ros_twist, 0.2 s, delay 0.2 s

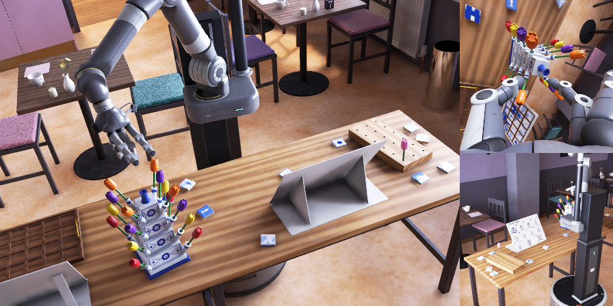R 475 -332 406, 33 21 -92, 78 48 39, 47, tips 0 -36 176, 30 125 157, 0 34 179, -30 125 157. Base. Camera 1730 -144 1296, -79 9 -60, 19 98 -10

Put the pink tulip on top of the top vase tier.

twist: {linear: {x: -0.031, y: 0.227, z: 0.016}, angular: {x: -0.05, y: 0.03, z: 0.10}}
gripper: {position: 0.047}
thumb: {thumb_x: 0.000, thumb_y: 0.000, thumb_z: 0.000}
index: {index_x: 0.000, index_y: 0.000, index_z: 0.000}
middle: {middle_x: 0.000, middle_y: 0.000, middle_z: 0.000}
ring: {ring_x: 0.000, ring_y: 0.000, ring_z: 0.000}
cmd_vel: {linear: {x: 0.000, y: 0.000}, angular: {z: 0.00}}
